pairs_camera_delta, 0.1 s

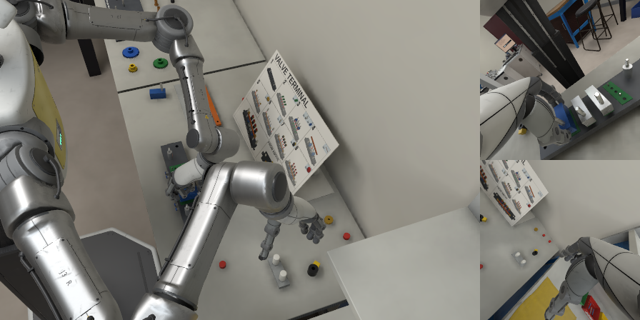R 94 169 938, -10 81 58, 83 -26 50, 104, tips 9 -10 133, 25 112 135, 6 113 135, -11 113 131. L -156 94 1351, -1 61 79, 94 -26 20, 53, tips 13 -16 134, 26 -85 135, 7 -85 135, -11 -47 60. Base. Camera 1221, 2 -60 -80

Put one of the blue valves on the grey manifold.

R: position x=+0 y=+1 z=+0 thumb thumb_x=+0 thumb_y=+0 thumb_z=+0 index index_x=+0 index_y=+0 index_z=+0 middle middle_x=+0 middle_y=+0 middle_z=+0 ring ring_x=+0 ring_y=+0 ring_z=+0 | L: position x=+1 y=+1 z=+2 rotation rx=-0.1 ry=+0.2 rz=-0.2 grip=-15 thumb thumb_x=+1 thumb_y=-19 thumb_z=-3 index index_x=-1 index_y=+9 index_z=-1 middle middle_x=+0 middle_y=+9 middle_z=-2 ring ring_x=+0 ring_y=+0 ring_z=+0 | base forward=+0 left=+0 turn_left=+0.0
